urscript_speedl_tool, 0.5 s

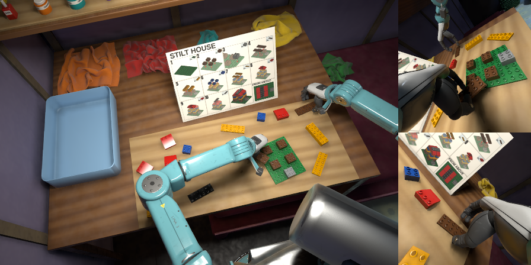R 381 1021 649, 0 100 0, -40 0 92, 47, tips 15 16 125, 23 77 125, 6 78 125. L 146 1018 435, -1 100 -1, -64 -1 -76, 8, tips 18 -30 107, 18 -61 108, 6 -44 64. Base. Camera 1851, -6 89 46, 100 7 0

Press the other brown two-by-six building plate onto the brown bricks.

speedl(in_tool([0.000, 0.000, 0.000, 0.00, 0.00, 0.00]), a=5) # right
rq_move(130) # right
set_thumb([0.000, 0.000, 0.000]) # right
set_index([0.000, 0.000, 0.000]) # right
set_middle([0.000, 0.000, 0.000]) # right
speedl(in_tool([0.091, -0.118, -0.006, 0.00, -0.01, 0.63]), a=5) # left
rq_move(255) # left
set_thumb([0.000, 0.000, 0.000]) # left
set_index([0.000, 0.000, 0.000]) # left
set_middle([0.000, -0.002, -0.003]) # left
set_base([0.000, 0.000, 0.000])
